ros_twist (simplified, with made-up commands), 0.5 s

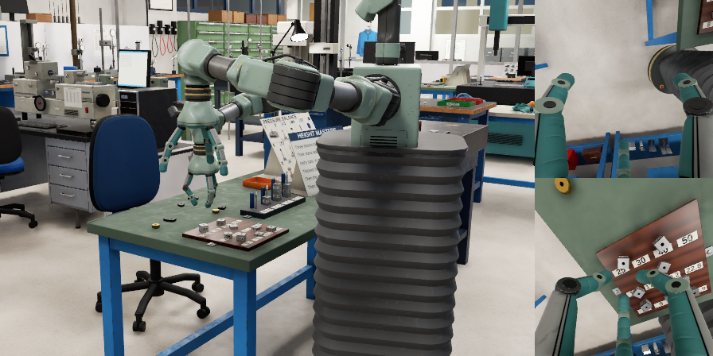R 561 -11 100, 0 -1 -100, -98 -22 0, 39, tips 0 -27 147, 24 14 147, -24 14 147. L 424 420 304, 0 0 -100, 0 -100 0, 142, tips 0 82 147, 71 -41 147, -71 -41 147. Base. Camera -39 1744 582, 22 -95 -22, -97 -22 1

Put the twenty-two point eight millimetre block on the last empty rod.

right_twist: {linear: {x: -0.001, y: 0.000, z: -0.057}, angular: {x: 0.00, y: 0.00, z: 0.00}}
right_gripper: {position: 0.040}
right_thumb: {thumb_x: 0.000, thumb_y: 0.000, thumb_z: 0.000}
right_index: {index_x: 0.000, index_y: 0.000, index_z: 0.000}
right_middle: {middle_x: 0.000, middle_y: 0.000, middle_z: 0.000}
left_twist: {linear: {x: 0.000, y: -0.001, z: 0.000}, angular: {x: 0.00, y: 0.00, z: 0.00}}
left_gripper: {position: 0.142}
left_thumb: {thumb_x: 0.000, thumb_y: 0.000, thumb_z: 0.000}
left_index: {index_x: 0.000, index_y: 0.000, index_z: 0.000}
left_middle: {middle_x: 0.000, middle_y: 0.000, middle_z: 0.000}
cmd_vel: {linear: {x: 0.000, y: 0.000}, angular: {z: 0.000}}
